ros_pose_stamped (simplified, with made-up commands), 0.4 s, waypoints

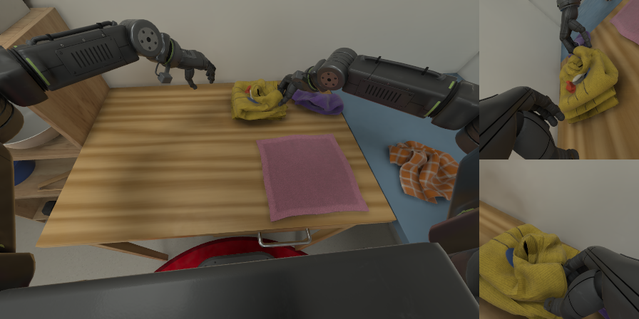R 596 -186 860, -2 39 -92, 100 5 0, 15, tips 13 26 105, 18 54 106, 3 54 105, -10 51 102, -24 54 92. L 638 55 912, 24 -6 -97, -35 92 -15, 40, tips 12 -13 104, 18 -65 106, 4 -66 105, -10 -66 102, -23 -68 92. Base. Head -6 57. Camera 124 -8 1265, 54 -5 -84, -10 -100 0
right_pose: {position: {x: 0.5961, y: -0.1863, z: 0.8596}, orientation: {x: -0.677, y: -0.709, z: -0.138, w: 0.142}}
right_gripper: {position: 0.0153}
right_thumb: {thumb_x: 0.0129, thumb_y: 0.0260, thumb_z: 0.1045}
right_index: {index_x: 0.0176, index_y: 0.0543, index_z: 0.1057}
right_middle: {middle_x: 0.0030, middle_y: 0.0535, middle_z: 0.1049}
right_ring: {ring_x: -0.0105, ring_y: 0.0511, ring_z: 0.1022}
right_little: {little_x: -0.0237, little_y: 0.0535, little_z: 0.0921}
left_pose: {position: {x: 0.6380, y: 0.0552, z: 0.9116}, orientation: {x: -0.188, y: 0.974, z: -0.054, w: 0.112}}
left_gripper: {position: 0.0400}
left_thumb: {thumb_x: 0.0122, thumb_y: -0.0130, thumb_z: 0.1044}
left_index: {index_x: 0.0177, index_y: -0.0651, index_z: 0.1056}
left_middle: {middle_x: 0.0035, middle_y: -0.0659, middle_z: 0.1049}
left_ring: {ring_x: -0.0101, ring_y: -0.0661, ring_z: 0.1018}
left_little: {little_x: -0.0233, little_y: -0.0680, little_z: 0.0920}
base: {forward: 0.0000, left: 0.0000, turn_left: 0.000}
head: {pan: -0.100, tilt: 1.000}

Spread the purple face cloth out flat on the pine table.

right_gripper: {position: 0.0159}
right_thumb: {thumb_x: 0.0127, thumb_y: 0.0243, thumb_z: 0.1042}
right_index: {index_x: 0.0176, index_y: 0.0533, index_z: 0.1057}
right_middle: {middle_x: 0.0031, middle_y: 0.0537, middle_z: 0.1047}
right_ring: {ring_x: -0.0105, ring_y: 0.0545, ring_z: 0.1022}
right_little: {little_x: -0.0227, little_y: 0.0553, little_z: 0.0921}
left_pose: {position: {x: 0.6380, y: 0.0554, z: 0.9116}, orientation: {x: -0.188, y: 0.974, z: -0.054, w: 0.112}}
left_thumb: {thumb_x: 0.0124, thumb_y: -0.0126, thumb_z: 0.1045}
left_index: {index_x: 0.0177, index_y: -0.0653, index_z: 0.1056}
left_middle: {middle_x: 0.0035, middle_y: -0.0662, middle_z: 0.1054}
left_ring: {ring_x: -0.0101, ring_y: -0.0660, ring_z: 0.1018}
left_little: {little_x: -0.0233, little_y: -0.0683, little_z: 0.0921}
base: {forward: 0.0001, left: 0.0000, turn_left: 0.000}
head: {pan: -0.100, tilt: 0.998}
